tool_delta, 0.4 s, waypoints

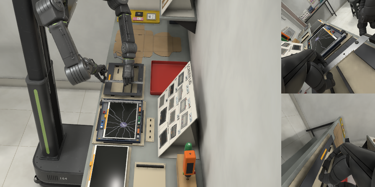R -181 1278 1669, 50 87 1, 4 -3 100, 23, tips 12 14 104, 13 62 105, 5 38 53, -8 36 47, -18 35 43. L -59 1299 1648, 0 100 0, 4 0 100, 3, tips 15 -28 91, 15 -51 91, 5 -36 63, -8 -34 56, -18 -33 50. Base. Camera 1340, 1 64 77, 100 -2 0

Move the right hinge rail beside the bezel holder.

R500524536499501498485t501524494i503477493m500500500r500500500l500500500 L481526532500501498501t500501499i500498500m500501500r500500500l500500500 B500500500
